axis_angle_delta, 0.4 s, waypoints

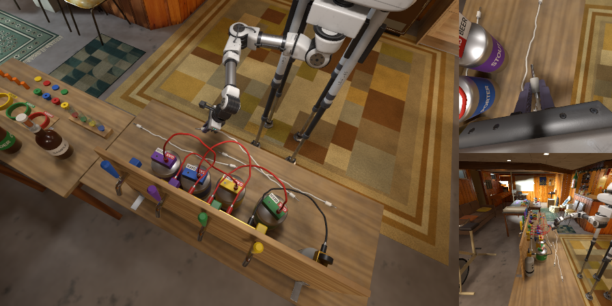R 675 -330 186, 16 -46 -87, -92 -38 3, 16. Base. Camera 1187 5 1085, -44 -17 -88, -45 89 5

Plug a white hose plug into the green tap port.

position: 0.6 9.6 12.1; rotation: 0.16 0.03 0.99 23.0; gripper: 0.0
base: 0.0 0.0 0.0
